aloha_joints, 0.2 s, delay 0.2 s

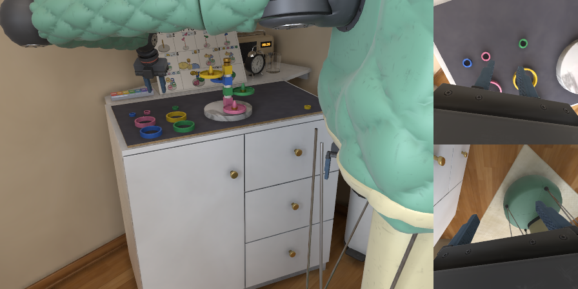R joints 34 42 -79 119 -130 82 -72, 441 -82 656, -14 10 -98, -56 -83 0, 110. L joints 76 72 -92 101 78 -56 14, 780 518 911, 33 -11 -94, -31 -95 0, 43. Torso joints 728. Camera -634 472 1329, 90 -11 -42, -13 -99 -3
[1.332, 1.260, -1.600, 1.763, 1.357, -0.983, 0.240, 0.39, 0.597, 0.731, -1.382, 2.080, -2.264, 1.428, -1.253, 1.00, 0.728]

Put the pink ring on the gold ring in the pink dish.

[1.306, 1.219, -1.633, 1.615, 1.401, -0.913, 0.138, 0.39, 0.596, 0.732, -1.382, 2.080, -2.265, 1.427, -1.253, 1.00, 0.729]
